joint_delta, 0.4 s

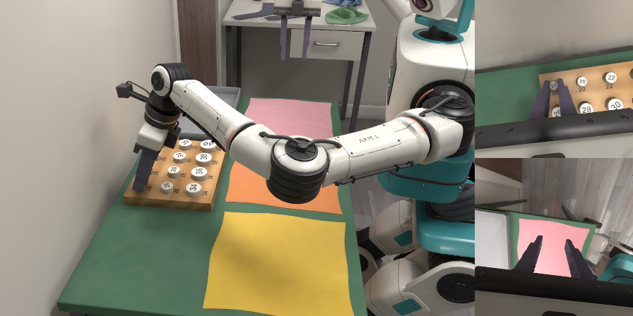R joints 123 53 -99 104 -63 98 -48, 414 -236 998, -1 9 -100, -98 -18 0, 50. L joints 88 46 -77 78 -107 86 40, 628 333 891, 34 6 -94, 17 -98 0, 17. Torso joints 255. Base. Camera 200 1015 1468, 25 -80 -55, -95 -30 0

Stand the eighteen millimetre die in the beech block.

L499500500500500499500515 B500500500
